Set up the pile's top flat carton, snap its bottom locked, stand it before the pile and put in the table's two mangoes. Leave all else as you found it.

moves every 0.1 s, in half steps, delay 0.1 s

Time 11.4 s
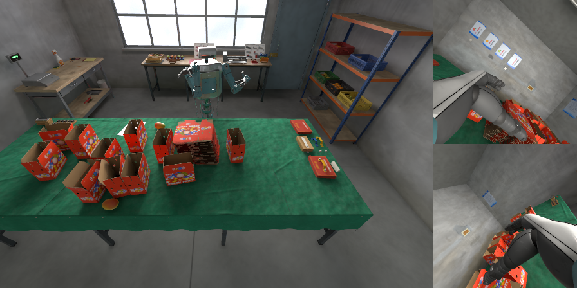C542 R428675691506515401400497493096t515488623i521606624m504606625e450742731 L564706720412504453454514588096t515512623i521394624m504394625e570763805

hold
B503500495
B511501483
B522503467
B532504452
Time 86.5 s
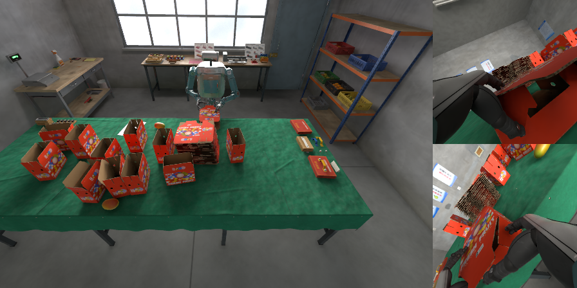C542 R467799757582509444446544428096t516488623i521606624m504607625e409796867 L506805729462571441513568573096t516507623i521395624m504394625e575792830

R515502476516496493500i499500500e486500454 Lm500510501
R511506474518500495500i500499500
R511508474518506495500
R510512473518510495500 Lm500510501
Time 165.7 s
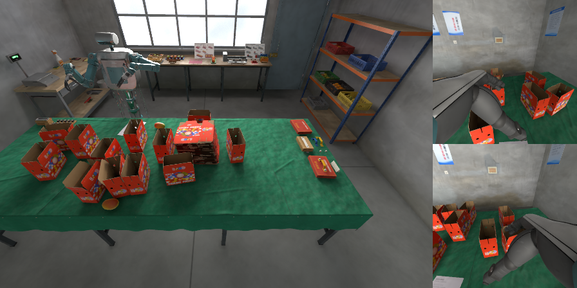C542 R147700679559577474456504410096t515488623i521604625m504606625e133724753 L266688674433573487491510599096t515512623i521394624m504394625e335679764

B491428506
B491428506
B491428506
B491429506
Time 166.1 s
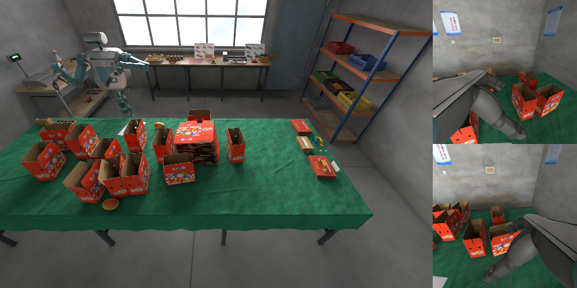C542 R117700681559577475458504410096t515488623i521604625m504606625e102724755 L236688678433573485489510599096t515512623i521394624m504394625e304679770

B491430505
B491431505
B492432506
B492435506
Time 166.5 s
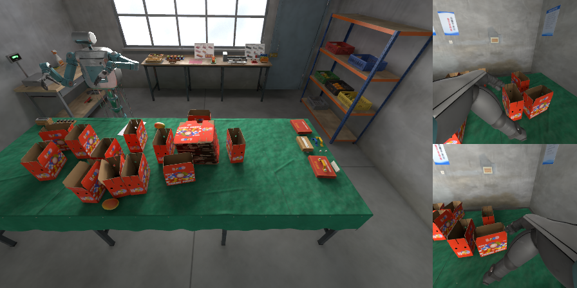C542 R088700683560577476459504409096t515488623i521604625m504606625e071724757 L207688682434573484487510599096t515512623i521394624m504394625e273679774

B492437505
B492440505
B493443505
B493447504
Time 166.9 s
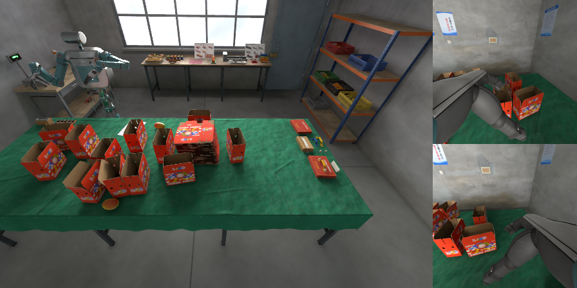C542 R062700684560577477461504408096t515488623i521604625m504606625e044724757 L181688685434573483485510598096t515512623i521394624m504394625e245679779

B494450504
B494454504
B495459503
B495463503
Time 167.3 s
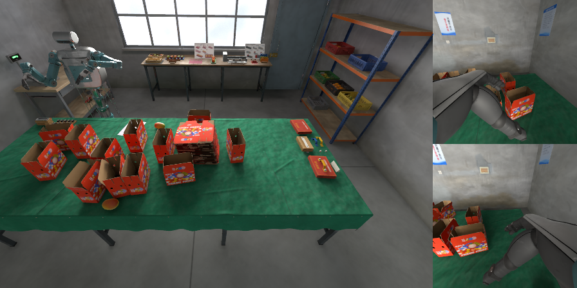C542 R042700685560577478462504408096t515488623i521604625m504606625e022724757 L161688687434573482484510598096t515512623i521394624m504394625e223679781

B496468503
B497473502
B497478502
B497483502
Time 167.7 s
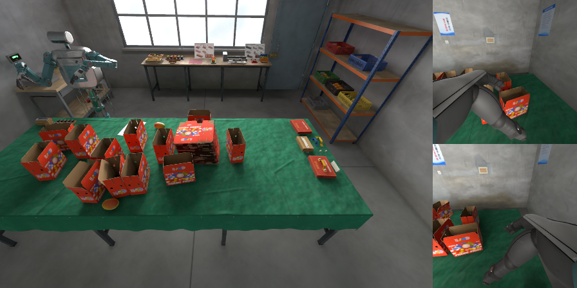C542 R029700685561577478462504407096t515488623i521604625m504606625e007724757 L148688688434573482484510598096t515512623i521394624m504394625e208679783

B498488501
B499493500
hold
hold
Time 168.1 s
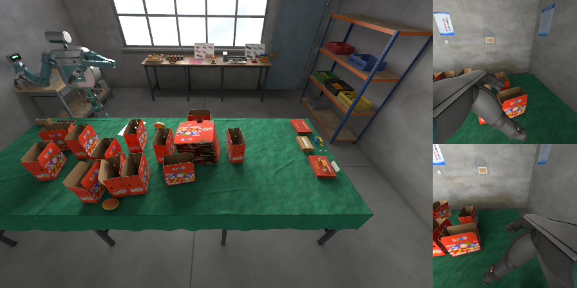C542 R025700685561577479463504407096t515488623i521604625m504606625e002724758 L144688689434573482483510598096t515512623i521394624m504394625e202679784

hold
hold
hold
hold
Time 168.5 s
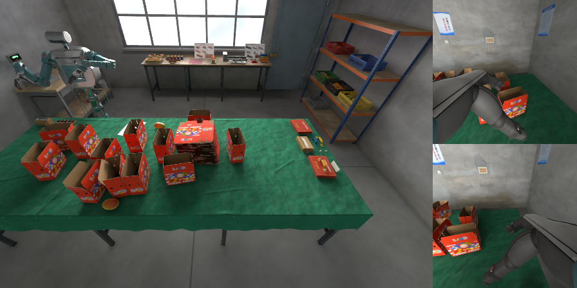C542 R025700685561577479463504407096t515488623i521604625m504606625e002724758 L144688689434573482483510598096t515512623i521394624m504394625e203679784

hold
hold
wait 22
B501502501
B504507507
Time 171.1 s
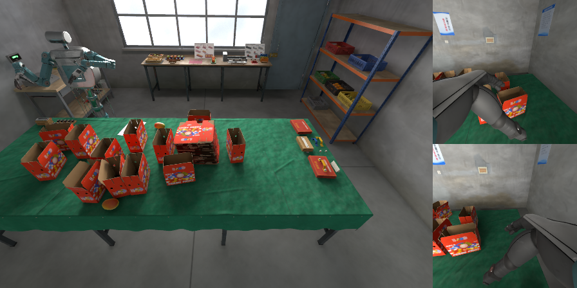C542 R025700685561577479463504407096t515488623i521604625m504606625e002724758 L144688689434573482483510598096t515512623i521394624m504394625e202679784

B510514515
B515523523
B520531530
B524538537
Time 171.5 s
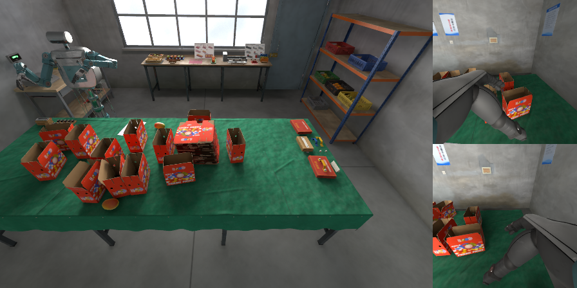C542 R037700680562576481467504406096t515488623i521604625m504606625e011724751 L155688689435573479479510597096t515512623i521394624m504394625e210679786

B527544543
B529549548
B532552551
B534555554
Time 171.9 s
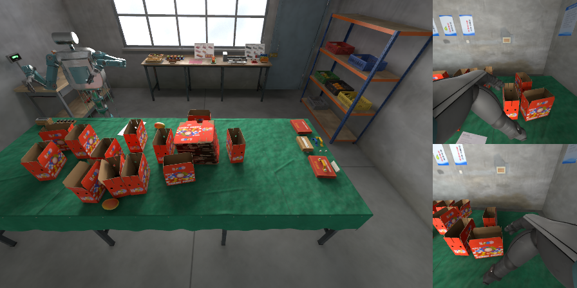C542 R076700666563577489479504402096t515488623i521604625m504606625e040724734 L192688691439573471467510594096t515512623i521394624m504394625e234679794

B534557556
B534558557
B534557556
B533554553
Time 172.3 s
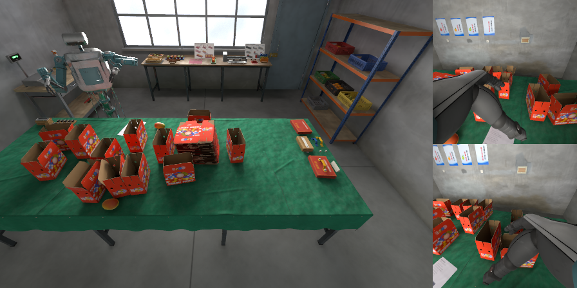C542 R129700657564577501496504400096t515488623i521604625m504606625e083724717 L240688700444573461451510587096t515512623i521394624m504394625e263679810

B531551550
B528547546
B525541541
B521534534
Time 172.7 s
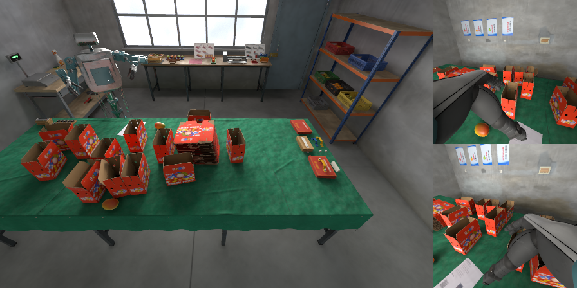C542 R179700656563577511512504401096t515488623i521604625m504606625e123724709 L281689717451573452438509578096t515512623i521394624m504394625e287679829

B517527527
B513520520
B508512512
hold
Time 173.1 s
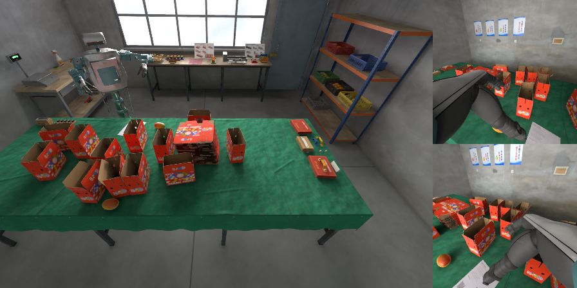C542 R207700660562577516521504402096t515488623i521604625m504606625e146724707 L303688729456573448431509572096t515512623i521394624m504394625e299679841

hold
B500500500
R496500495500502500500
R480502476503512499500
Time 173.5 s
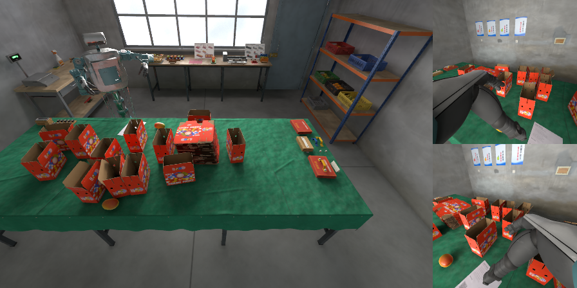C542 R208700660562577516521504402096t515488623i521604625m504606625e148724707 L304688730456573448431510572096t515512623i521394624m504394625e300679842

R450502448507524500500
R429504429509530501500
R426504426509532501500
R431504429509534501500
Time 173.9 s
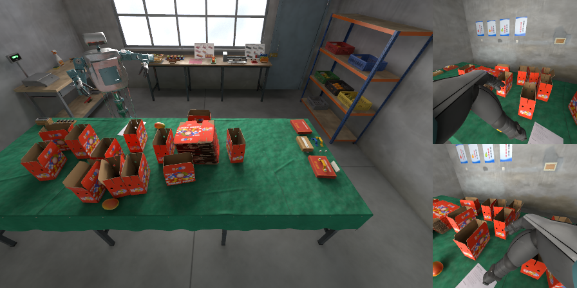C542 R200701651564576511507508401096t515488623i521604625m504606625e145723705 L305688730456573448431510572096t515512623i521394624m504394625e300679842

R432504431507534500500
R428504434507532500500
R424506436509532501500
R422506437509534501500
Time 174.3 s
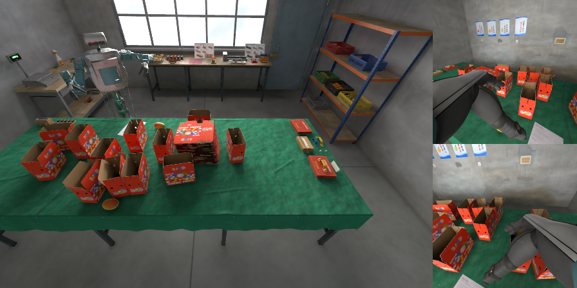C542 R185702636566576500484514402096t515488623i521604625m504606625e141720701 L305688730456573448431510572096t515512623i521394624m504394625e300679842

R423506438507534500500
R424506441507534500500
R421506441509534501500
R419506445509532501500
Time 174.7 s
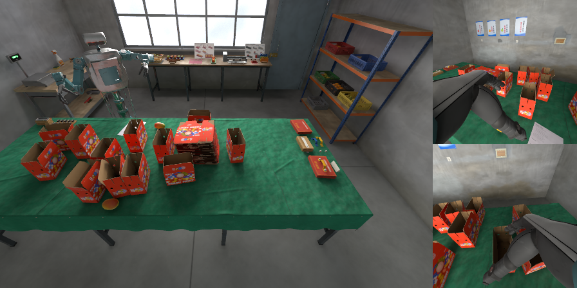C542 R169703622564576489461520410096t515488623i521604625m504606625e136716697 L305688730456573448431510572096t515512623i521394624m504394625e300679842

R418506446509534501500
R417506448508534503500
R416506450509534501500
R415506451507536500500
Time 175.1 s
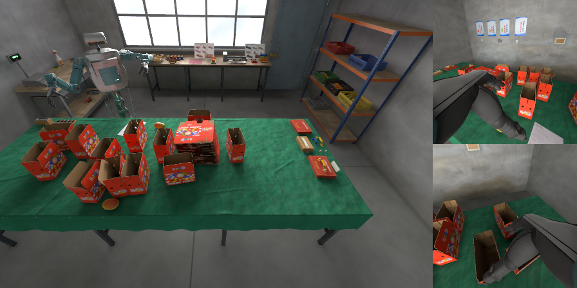C542 R151704610560577479441526424096t515488623i521604625m504606625e131710693 L305688730456573448431510572096t515512623i521394624m504394625e300679842

R419506452507534500500
R448506470506522501500
R481502488
R498500499499502502500
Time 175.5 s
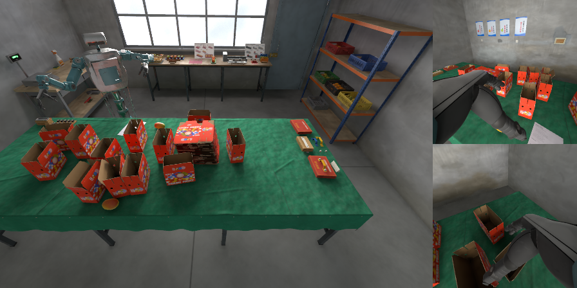C542 R135706601555578472426530440096t515488623i521604625m504606625e128703689 L305688730456573448431510572096t515512623i521394624m504394625e300679842

hold
hold
hold
hold
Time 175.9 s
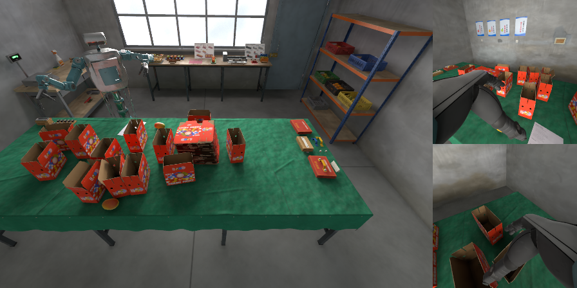C542 R135706600554579471425530441096t515488623i521604625m504606625e128703689 L305688730456573448431510572096t515512623i521394624m504394625e300679842

R502500501
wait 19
B501502500
B504505499
B507509499
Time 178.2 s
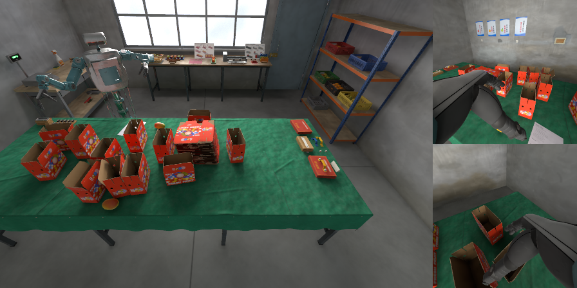C542 R136706601554579471425530441096t515488623i521604625m504606625e128703689 L305688730456573448431510572096t515512623i521394624m504394625e300679842

B509513499
B511517499
B514521498
B517524497
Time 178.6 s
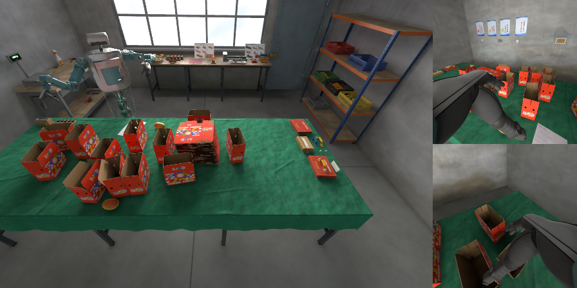C542 R143706601554579470425530441096t515488623i521604625m504606625e134703690 L313688730456573448431510572096t515512623i521394624m504394625e307679842

B519527497
B522531497
B524534497
B526537497
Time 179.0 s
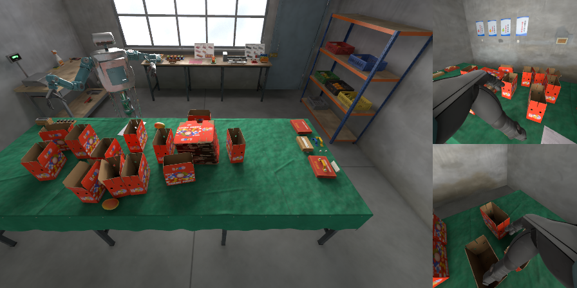C542 R156706603554579470424530442096t515488623i521604625m504606625e148703691 L328688730456573448432510573096t515512623i521394624m504394625e322679842

B527540496
B529543496
B532545496
B534547496
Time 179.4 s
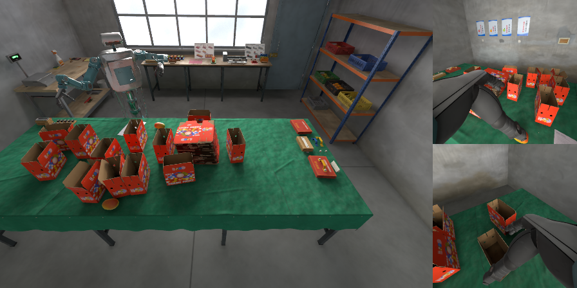C542 R176706605554579469424530443096t515488623i521604625m504606625e168703694 L349688731455573449433510573096t515512623i521394624m504394625e344679842

B535550495
B536552495
B537553495
B539555495
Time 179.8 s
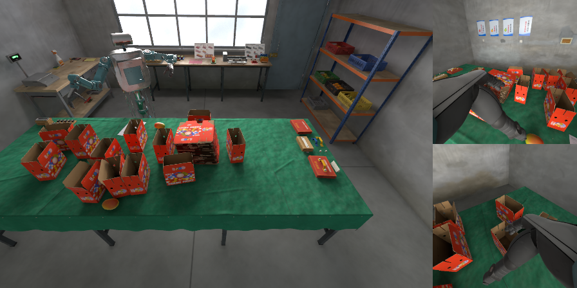C542 R201706607553579469423530444096t515488623i521604625m504606625e194703696 L376688730454573450434510574096t515512623i521394624m504394625e371679842

B540557494
B541558494
B541559494
B541559494
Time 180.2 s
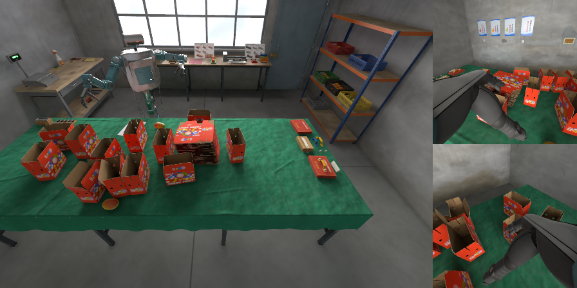C542 R229706609553579468422530445096t515488623i521604625m504606625e223703698 L406688729453573451435510575096t515512623i521394624m504394625e403679841

B542560494
B542560495
B542560495
B542560494
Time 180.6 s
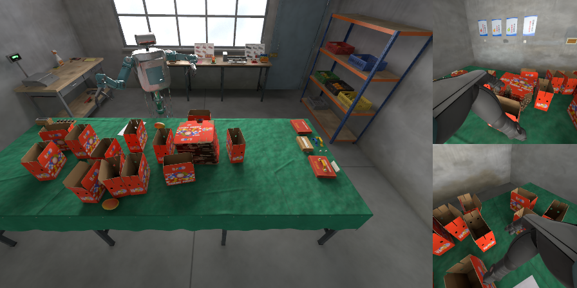C542 R258706611552579467421530446096t515488623i521604625m504606625e253703699 L437688727452573451436510577096t515512623i521394624m504394625e436679839

B542559494
B541558494
B540557495
B540557495
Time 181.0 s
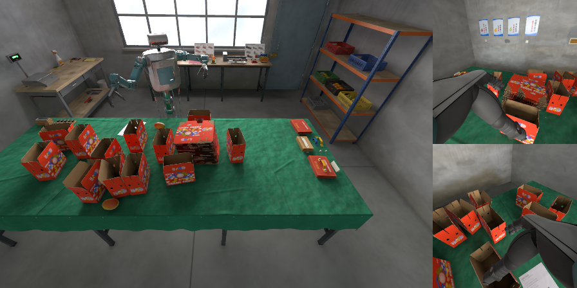C542 R287706612551579466420530448096t515488623i521604625m504606625e284703700 L468688725451573452438510578096t515512623i521394624m504394625e469679837

B539555495
B537553494
B536551495
B535550495
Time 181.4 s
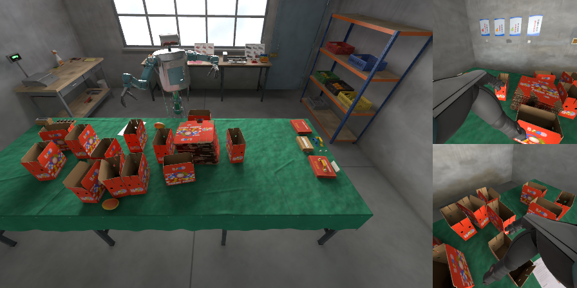C542 R313706612551579465419530449096t515488623i521604625m504606625e312703701 L496688722451573453439509579096t515512623i521394624m504394625e499679834

B533548496
B531545496
B529542496
B527539496
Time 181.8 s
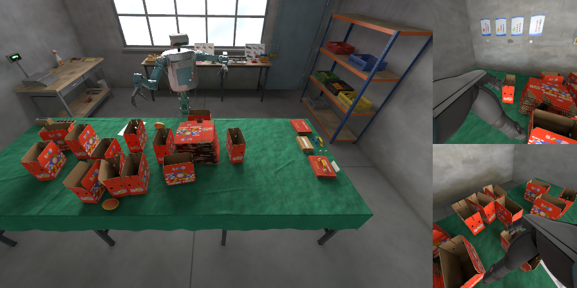C542 R336705612550579464418529450096t515488623i521604625m504606625e337703701 L521688720450573454440509580096t515512623i521394624m504394625e526679832

B526536496
B524533497
B521530497
B518527497
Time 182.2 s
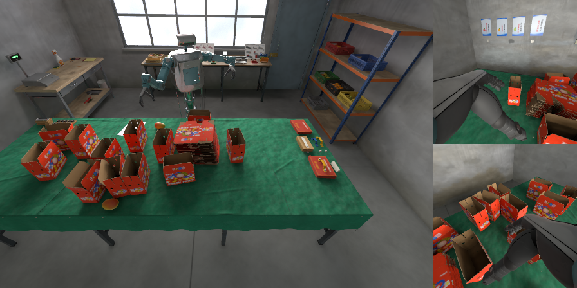C542 R354706612550579464418530451096t515488623i521604625m504606625e356703701 L539688718449573454441509580096t515512623i521394624m504394625e546679829

B516523498
B514519498
B511516499
B508513499
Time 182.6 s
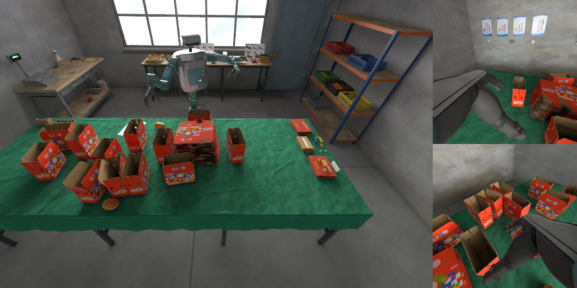C542 R364705612550579463417530452096t515488623i521604625m504606625e368703701 L550688716449573455442509581096t515512623i521394624m504394625e559679828

B506509499
B504505499
hold
B501503500
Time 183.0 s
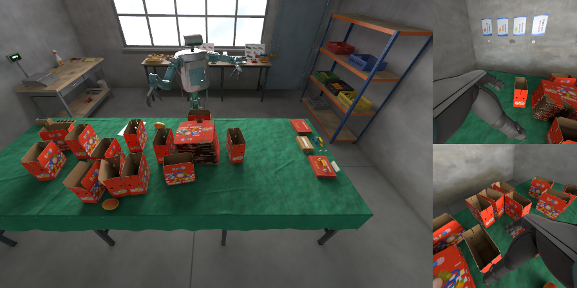C542 R368705612549579463417529452096t515488623i521604625m504606625e373703701 L554688716449573455442510581096t515512623i521394624m504394625e565679827

B503507500
B506512499
B509517498
B511521497
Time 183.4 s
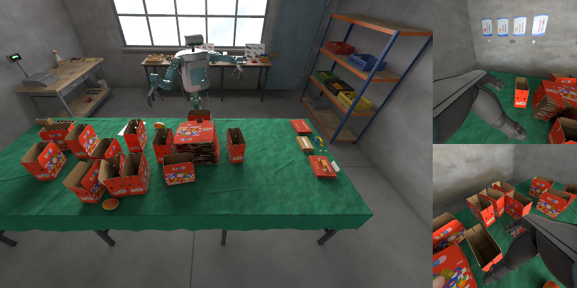C542 R371706612550579463417530452096t515488623i521604625m504606625e376703701 L558688716449573455442510581096t515512623i521394624m504394625e568679827

B513525497
B515528497
B517532497
B519536496
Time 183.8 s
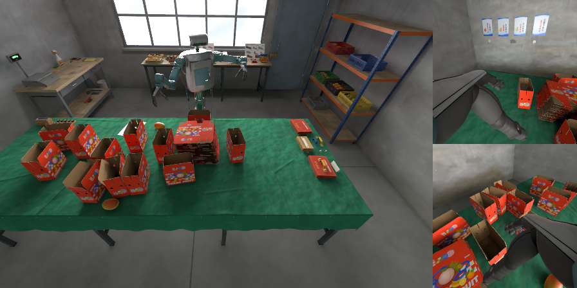C542 R382706614549579463417530453096t515488623i521604625m504606625e387703702 L570688716449573455443510581096t515512623i521394624m504394625e580679827

B520540496
B522543495
B524546495
B526549495
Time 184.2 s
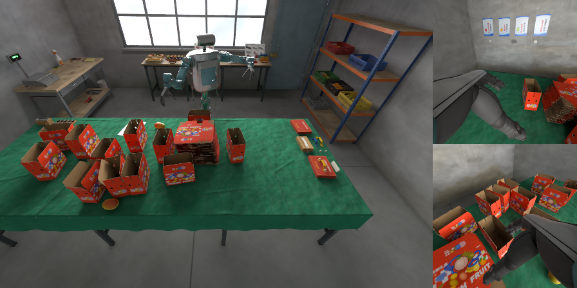C542 R400706616549579462416530454096t515488623i521604625m504606625e405703704 L589688715448573456444510582096t515512623i521394624m504394625e600679826

B527552495
B528554494
B529556493
B530559493
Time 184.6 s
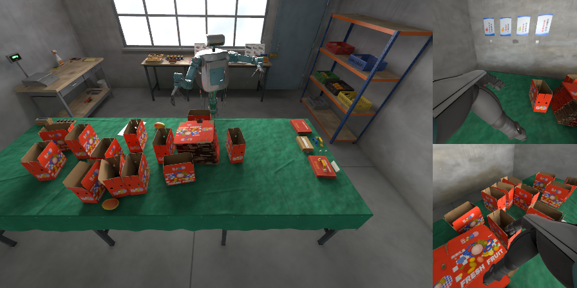C542 R423706618548579461415530456096t515488623i521604625m504606625e429703706 L614688714447573457445510583096t515512623i521394624m504394625e626679825

B531561494
B532562494
B533563493
B534563493
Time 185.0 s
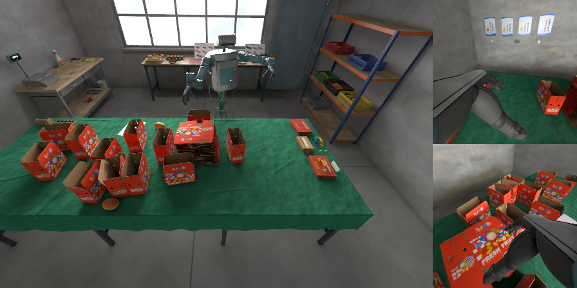C542 R450705621547579460415530457096t515488623i521604625m504606625e458703709 L643688713446573458447510584096t515512623i521394624m504394625e657679823

B534564493
B534565493
B533565493
B533564493
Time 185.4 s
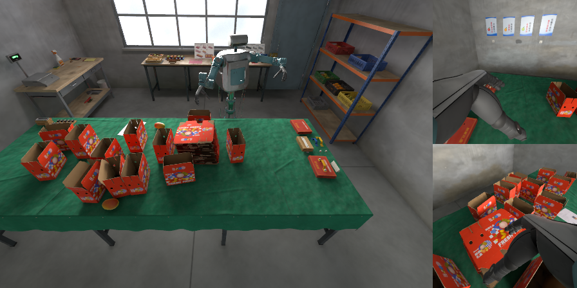C542 R479706622546579459414530459096t515488623i521604625m504606625e488703710 L673688710445573459449510585096t515512623i521394624m504394625e689679820

B533564493
B533563493
B532562493
B532560494
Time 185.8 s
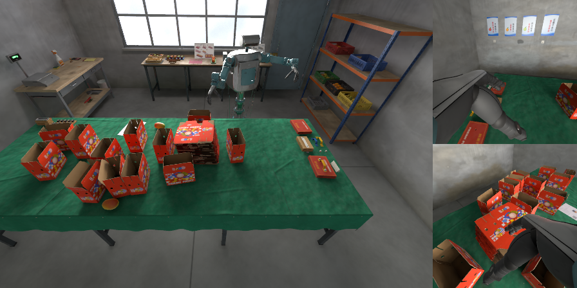C542 R507706623545579458413530461096t515488623i521604625m504606625e518703711 L703688707445573460451510587096t515512623i521394624m504394625e722679817

B531559494
B530557494
B528554494
B527552494
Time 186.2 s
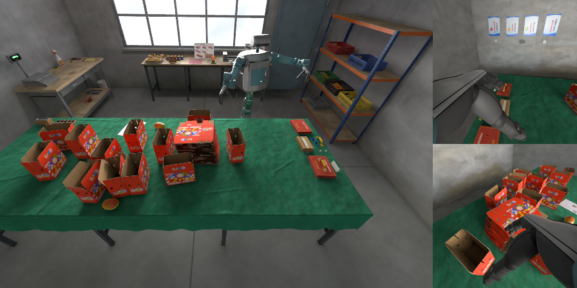C542 R533706624545579457412530463096t515488623i521604625m504606625e546703711 L731688704444573461452509587096t515512623i521394624m504394625e752679813

B525549494
B524546495
B523543496
B521540496
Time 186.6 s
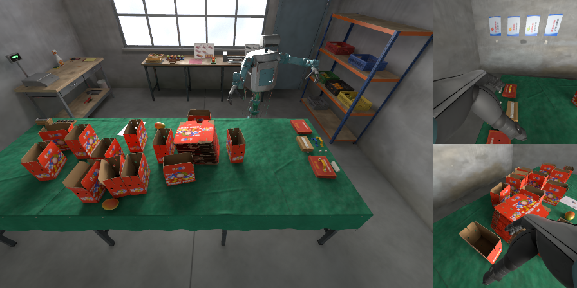C542 R554705624544579456411530464096t515488623i521604625m504606625e569703711 L753688701443573462454510588096t515512623i521394624m504394625e777679810

B519537496
B517533496
B515529497
B512525497
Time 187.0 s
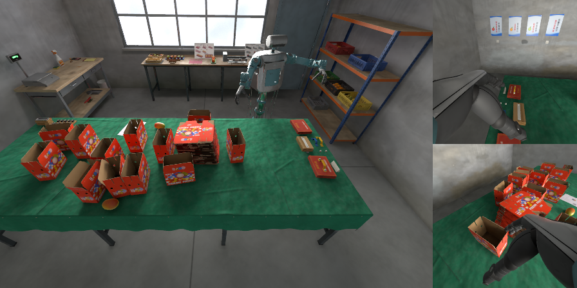C542 R570705624543579456411529465096t515488623i521604625m504606625e587703711 L770688698443573463455509589096t515512623i521394624m504394625e796679806

B510521498
B509517498
B507512499
B504508499
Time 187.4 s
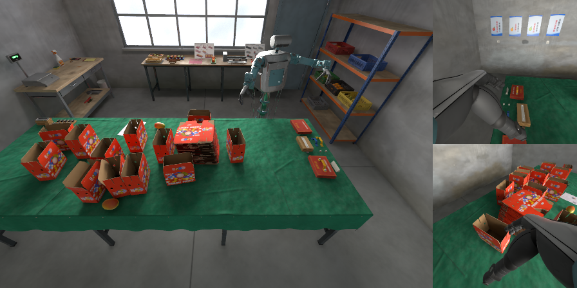C542 R578705624543579456411529466096t515488623i521604625m504606625e597703711 L779688697442573463456510589096t515512623i521394624m504394625e807679805

hold
hold
hold
hold
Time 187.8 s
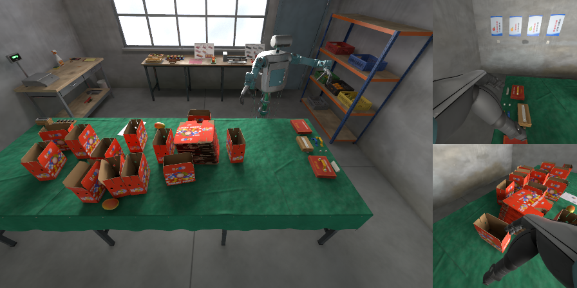C542 R579706624543579456411530466096t515488623i521604625m504606625e599703710 L780688697442573463456510589096t515512623i521394624m504394625e809679804

hold
hold
hold
hold
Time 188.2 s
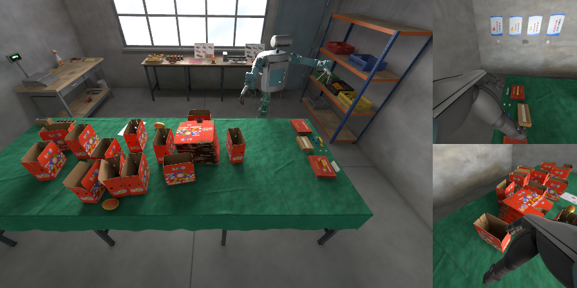C542 R579706624543579456411530466096t515488623i521604625m504606625e599703710 L780688696442573463456510589096t515512623i521394624m504394625e809679804

hold
hold
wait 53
B500502499
B500508496
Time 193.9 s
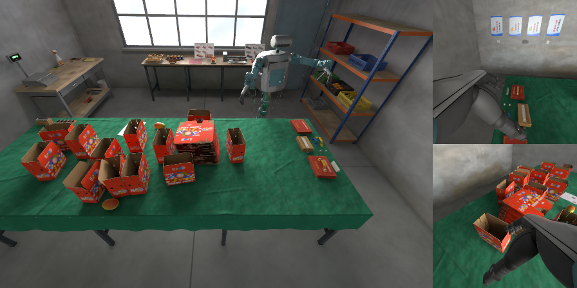C542 R579706624543579456411530466096t515488623i521604625m504606625e599703710 L780688696442573464456510589096t515512623i521394624m504394625e809679804

B501515492
B502522488
B502529484
B502535480
